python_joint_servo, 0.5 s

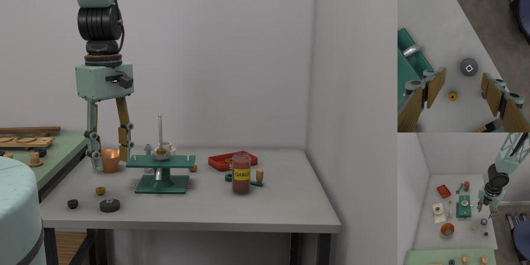R joints 52 45 122 -2 13 -55, 423 -507 141, 0 -1 -100, -9 100 -1, 73. Torso joints 150. Base. Camera -550 45 512, 72 -64 -27, -66 -75 -1
arm.servo_j([0.907, 0.786, 2.130, -0.039, 0.222, -0.955])
arm.gripper.move(0.073)
torso.move(0.150)
base.move(0.000, 0.000, 0.000)

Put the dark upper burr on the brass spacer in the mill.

arm.servo_j([0.896, 0.896, 2.138, -0.043, 0.110, -1.004])
